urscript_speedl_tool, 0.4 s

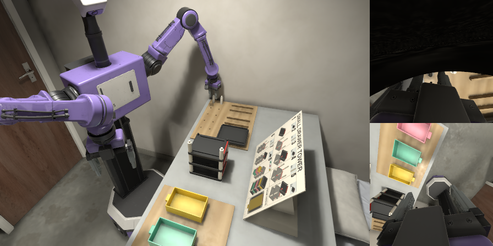R -243 493 432, 0 100 0, -97 0 -24, 94. L 146 759 1248, 10 99 12, 76 0 -65, 36. Base. Camera 821, -4 62 79, 100 7 0

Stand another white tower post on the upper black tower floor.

speedl(in_tool([0.000, 0.000, 0.000, 0.00, 0.00, 0.00]), a=5) # right
rq_move(0) # right
speedl(in_tool([-0.003, 0.000, 0.020, 0.00, 0.00, 0.00]), a=5) # left
rq_move(158) # left
set_base([0.000, 0.000, 0.000])
